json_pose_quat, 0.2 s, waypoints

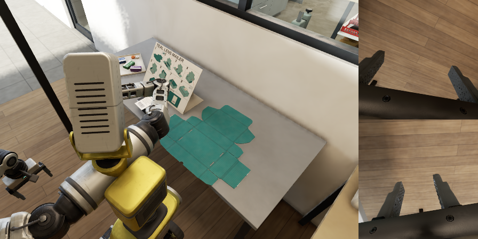R 357 -193 930, 0 7 -100, 0 100 7, 50. L 353 188 939, 0 -5 -100, 1 100 -5, 110. Base. Camera -354 172 1791, 40 -54 -74, -80 -60 0
{"right": {"position": [0.357, -0.193, 0.930], "rotation": [0.000, 0.000, -0.999, -0.035], "gripper": 0.050}, "left": {"position": [0.353, 0.188, 0.939], "rotation": [0.000, -0.003, -1.000, 0.026], "gripper": 0.110}, "base": [0.000, 0.000, 0.000]}

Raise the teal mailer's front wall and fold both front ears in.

{"right": {"position": [0.357, -0.194, 0.930]}, "left": {"position": [0.353, 0.187, 0.939]}, "base": [0.000, 0.000, -0.085]}
